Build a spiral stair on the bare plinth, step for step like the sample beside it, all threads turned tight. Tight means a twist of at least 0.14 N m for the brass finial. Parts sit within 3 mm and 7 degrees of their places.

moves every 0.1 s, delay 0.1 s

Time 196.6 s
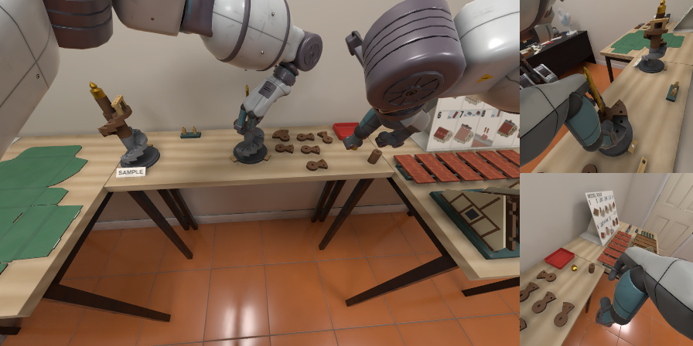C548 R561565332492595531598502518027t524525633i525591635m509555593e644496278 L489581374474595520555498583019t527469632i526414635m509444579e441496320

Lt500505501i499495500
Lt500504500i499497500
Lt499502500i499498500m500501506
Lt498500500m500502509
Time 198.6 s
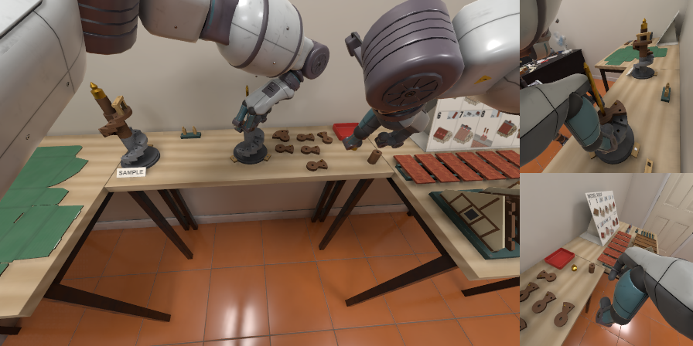C548 R561566332492595531598502518027t524525633i525591635m509555593e643496278 L489580375467593513565512575026t525474633i525410635m509446593e449497320

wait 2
Lt499499500i500501500
L501499499t500495500i501504500
Lt500492500i501507500
Lt500492500i500503500
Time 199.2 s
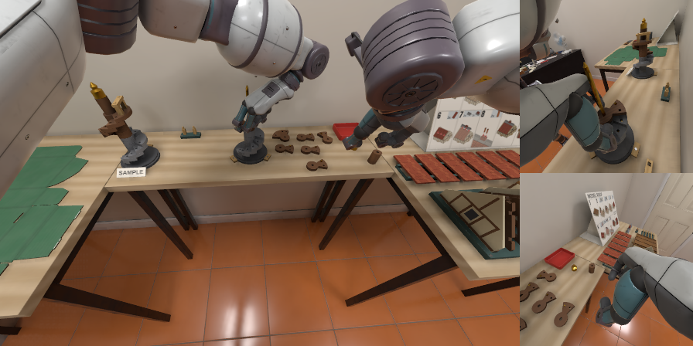C548 R561566332492595531598502518027t524525633i525591635m509555593e644496278 L489580375467593513565512575022t524471633i525412635m509446593e449497320

Lt500500499m500500499
Lt500499499i500503499m500500496
Lt500497498i501506498
Li501505498m500500496
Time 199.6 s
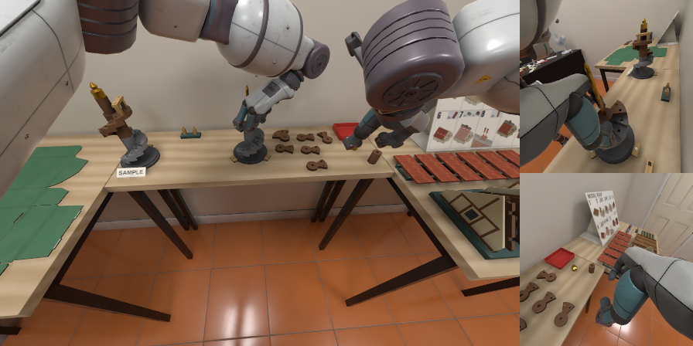C548 R561566332492595531598502518027t524525633i525591635m509555593e644496278 L489580375467593513565512575018t524469633i525415635m509446590e449497320

Lt501494498i501506498m500500496
Lt501493499m500500496
Lm500500496
L500500501499499500500m500500496
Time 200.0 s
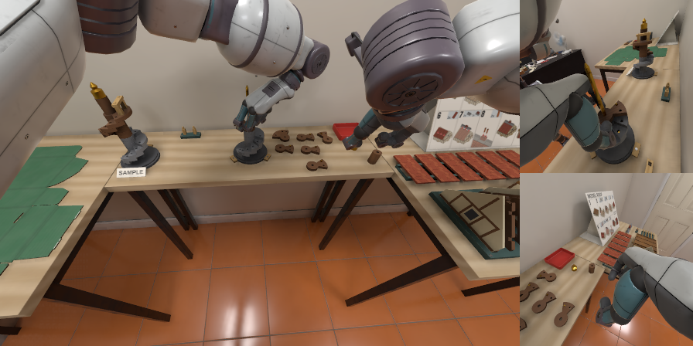C548 R561566332492595531598502518027t524525633i525591635m509555593e644496278 L489580375467593513565512575017t524468633i526416634m509446585e449497320

L500497501499497499500m500500496e504497499
L500496501498494498500t501493498i501506499m500500496e505495498
L500496501497491497500e506497499
L500497501497491497500i501507498m500499498e504499499
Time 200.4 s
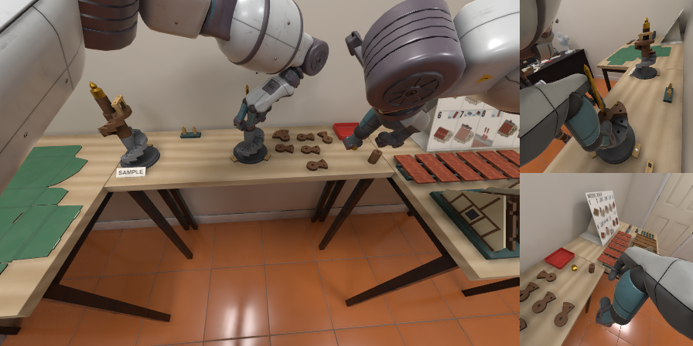C548 R561565332492595531598502518027t524525633i525591635m509555593e643496278 L489579374468594509560513579016t524468633i526416635m509446580e451496320

L499499501498494497500
L500499501499497498500
L500499500499498499500e502499500
hold
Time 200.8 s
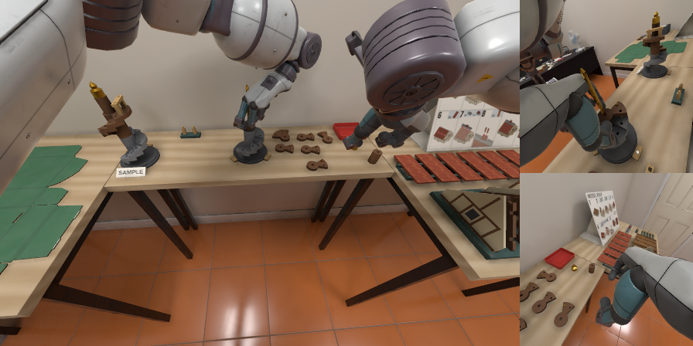C548 R561565332492595531598502518027t524525633i525591635m509555593e644496278 L489578374471596504554513583017t524468633i526416635m509445579e451496320

hold
hold
hold
L500503500
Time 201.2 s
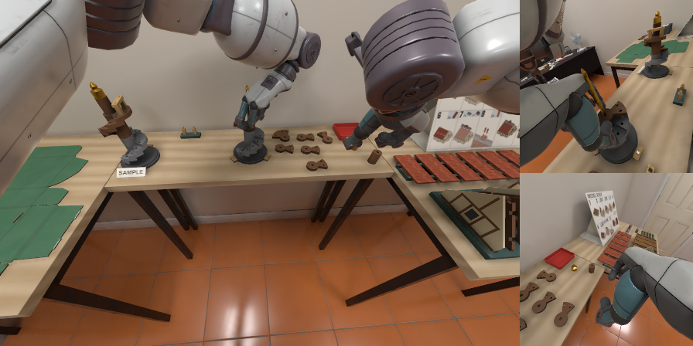C548 R561566332492595531598502518027t524525633i525591635m509555593e644496278 L489578375471596503553513584017t524468633i526416635m509445579e452496320

L500505500
L500505500
L499504500
L499503500
